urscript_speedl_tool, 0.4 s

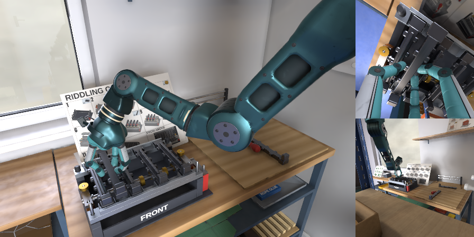R -185 431 531, -3 100 4, 86 1 51, 24, tips 0 -31 153, 13 8 149, -13 8 149. Base. Camera 562, -1 46 89, 100 1 0

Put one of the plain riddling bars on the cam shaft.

speedl(in_tool([-0.001, 0.001, 0.021, 0.00, -0.03, -0.01]), a=5)
rq_move(238)
set_thumb([0.000, 0.000, 0.000])
set_index([0.002, 0.000, 0.000])
set_middle([-0.003, -0.002, 0.002])
set_base([0.000, 0.000, 0.000])
